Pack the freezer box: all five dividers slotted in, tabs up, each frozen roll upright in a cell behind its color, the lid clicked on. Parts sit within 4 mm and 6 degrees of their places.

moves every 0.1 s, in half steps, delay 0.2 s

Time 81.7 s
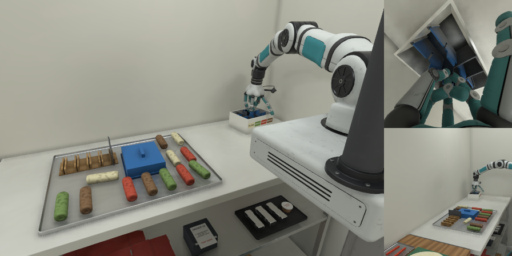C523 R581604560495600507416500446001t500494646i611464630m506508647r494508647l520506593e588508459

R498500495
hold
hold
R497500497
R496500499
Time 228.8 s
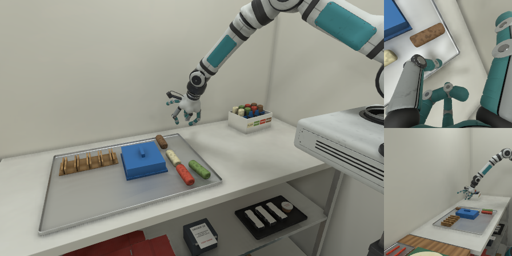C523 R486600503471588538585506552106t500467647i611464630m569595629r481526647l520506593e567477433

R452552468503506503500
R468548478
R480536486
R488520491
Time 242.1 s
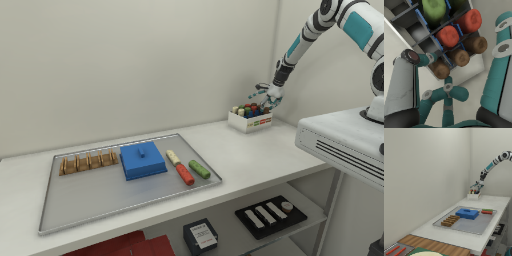C523 R604602563485595526580496560102t500452646i611464630m569595629r494510645l520506593e619483464

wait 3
R501490498
R501480498
R501468498
R499460497500498500500
R487460495498488499500
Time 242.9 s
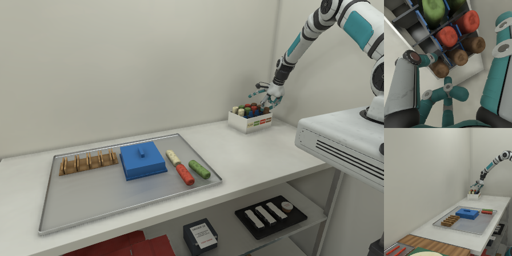C523 R604601563485595526580496560103t500453647i611464630m569595629r492512647l520506593e619482463

R471466492495478496500
R449478488492466493500
R432490483489454490500
R422494480488448487500
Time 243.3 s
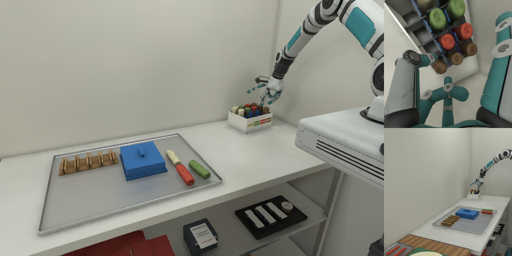C523 R601593562484596524574496567103t500453647i611464630m569595629r492512647l520506593e618479461

R418496479490444488500
R419498477490444486500
R421498477491444484500
R423496478495446485500
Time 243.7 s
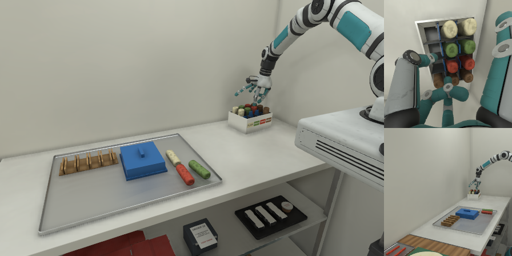C523 R584592558486599509543497590103t500453647i611464630m569595629r492512647l520506593e610484463

R429498478497452486500
R447498481498464489500
R466498488498476493500
R485496494499488497500
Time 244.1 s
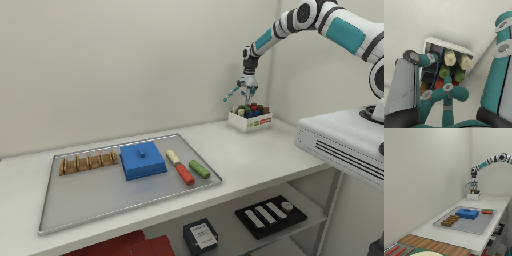C523 R567591553497600501503499600103t500453647i611464630m569595629r492512647l520506593e599490463

R499498497
hold
hold
hold
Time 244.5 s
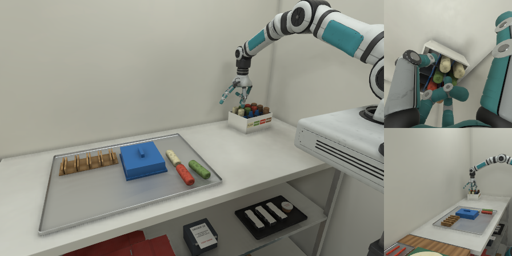C523 R562591552500600500491500600103t500453647i611464630m569595629r492512647l520506593e596492463

hold
hold
R504498500
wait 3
Rt500514500r496505500
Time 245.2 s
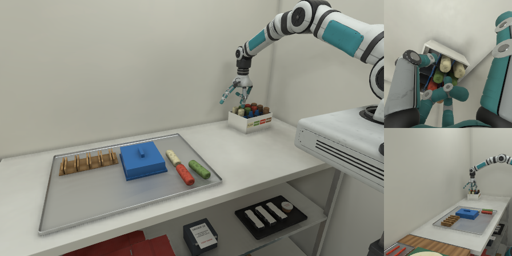C523 R563591552500600500491500600103t500453647i611464630m569595629r492512647l520506593e596492463

hold
Rr496505500
Rr496505500
Rr496505500
Rr496505500
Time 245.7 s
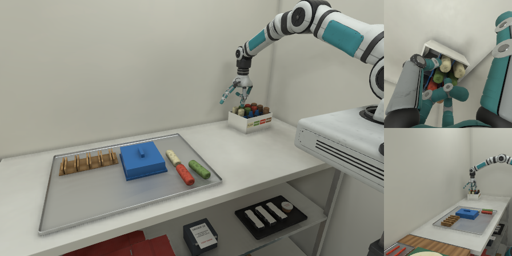C523 R563591552500600500491500600098t500466647i611464630m569595629r488516646l520506593e596492463

Rr496506500
Rr496506501
hold
Rr498503500
